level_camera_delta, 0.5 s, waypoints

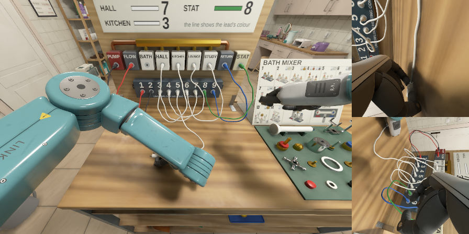R 291 201 278, 23 74 63, -94 0 35, 12, tips 18 28 107, 17 66 108, 6 43 74. L -79 412 238, -71 71 1, 2 4 -100, 5, tips 16 -32 106, 18 -61 108, 6 -44 74. Base. Head 0 41. Camera 414, 0 66 75, 100 0 0

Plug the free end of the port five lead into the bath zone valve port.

R500500500500500500501t500500500i500500500m500500500 L500486499499500500495t502493496i501508497m500500497
